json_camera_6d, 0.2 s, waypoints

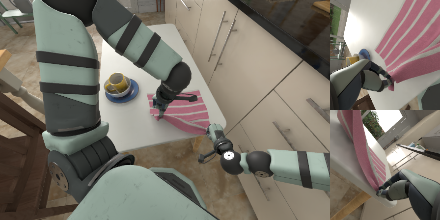R 197 102 596, 0 19 98, 0 -98 19, 0, tips 12 30 106, 14 41 105, 5 37 58, -9 34 52. L -20 17 542, -15 84 52, 30 54 -78, 0, tips 12 -34 104, 16 -44 105, 5 -38 53, -8 -36 47. Camera 1128, 0 -54 -84
{"right": {"position": [0.197, 0.102, 0.596], "rotation": [-1.000, 0.000, 0.002, 0.000, -0.981, 0.193], "gripper": 0.000, "thumb": [0.012, 0.030, 0.106], "index": [0.014, 0.041, 0.105], "middle": [0.005, 0.037, 0.058], "ring": [-0.009, 0.034, 0.052]}, "left": {"position": [-0.020, 0.017, 0.542], "rotation": [0.941, -0.041, 0.335, 0.302, 0.544, -0.783], "gripper": 0.000, "thumb": [0.012, -0.034, 0.104], "index": [0.016, -0.044, 0.105], "middle": [0.005, -0.038, 0.053], "ring": [-0.008, -0.036, 0.047]}}

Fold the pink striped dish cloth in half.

{"right": {"position": [0.195, 0.086, 0.585], "rotation": [-1.000, 0.022, -0.013, -0.024, -0.973, 0.228], "gripper": 0.000, "thumb": [0.015, 0.051, 0.098], "index": [0.018, 0.024, 0.097], "middle": [0.005, 0.037, 0.056], "ring": [-0.009, 0.034, 0.051]}, "left": {"position": [-0.020, 0.017, 0.542], "rotation": [0.942, -0.041, 0.334, 0.302, 0.544, -0.783], "gripper": 0.000, "thumb": [0.015, -0.046, 0.099], "index": [0.016, -0.031, 0.099], "middle": [0.005, -0.038, 0.053], "ring": [-0.008, -0.036, 0.048]}}
